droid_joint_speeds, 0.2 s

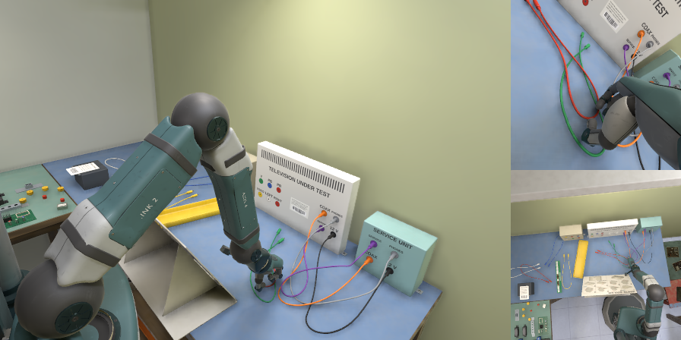R joints -20 43 123 -23 0, 520 182 7, 0 0 -100, 94 34 0, 12, tips 18 28 107, 17 66 107, 6 43 74. Torso joints 623. Base. Camera 157 -439 720, 39 81 -43, 91 -41 5

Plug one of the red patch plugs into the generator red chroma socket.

[-0.08, 0.03, -0.04, 0.01, 0.02, 0.87, 0.000, 0.000, 0.000, 0.000, 0.000, 0.000, 0.000, 0.000, 0.000, 0.000, 0.000, 0.000, 0.00]
